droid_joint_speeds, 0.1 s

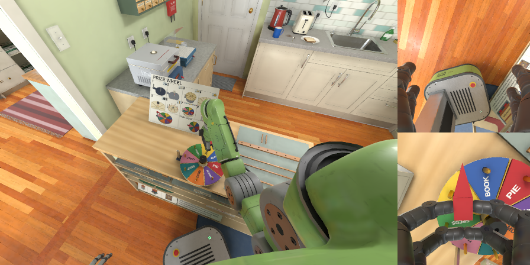R joints 4 -16 72 54 126 141 -54, 492 -200 956, 0 -1 -100, -100 7 0, 16, tips 19 -16 130, 18 16 131, -18 6 126, -18 -6 126. L joints 69 -14 -9 104 151 96 -116, 163 428 688, 0 0 -100, 95 -30 0, 126, tips 18 74 147, 18 -74 147, -18 -74 147, -18 74 147. Torso joints 773. Base. Head -20 52. Camera 102 9 1616, 58 -23 -79, -34 -94 2

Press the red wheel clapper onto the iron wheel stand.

[-0.53, 0.45, -0.48, 0.12, -0.13, 0.16, 1.54, 0.99, 0.000, 0.000, 0.000, 0.000, 0.000, 0.000, 0.000, 0.000, 0.000, 0.000, 0.000, 0.000, 0.00, 0.00, 0.00, 0.00, 0.00, 0.00, 0.00, 0.00, 0.000, 0.000, 0.000, 0.000, 0.000, 0.000, 0.000, 0.000, 0.000, 0.000, 0.000, 0.000, 0.000, 0.000, 0.000, 0.00, 0.00, 0.00]
